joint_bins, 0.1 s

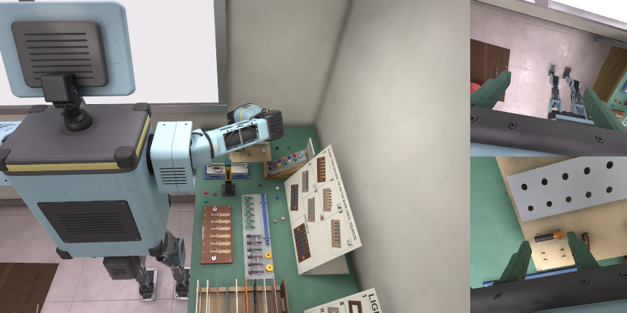R joints 90 67 -116 94 -98 56 -149, 396 -444 33, 0 0 -100, 0 -100 0, 56. L joints -17 146 38 97 137 -83 36, 418 261 475, 0 0 -100, 0 -100 0, 110. Torso joints 512. Base. Camera -574 -401 1146, 63 -2 -77, -3 -100 0

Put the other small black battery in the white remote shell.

127 127 128 127 128 127 128 129 128 128 128 128 128 128 128 255 128 128 128 128
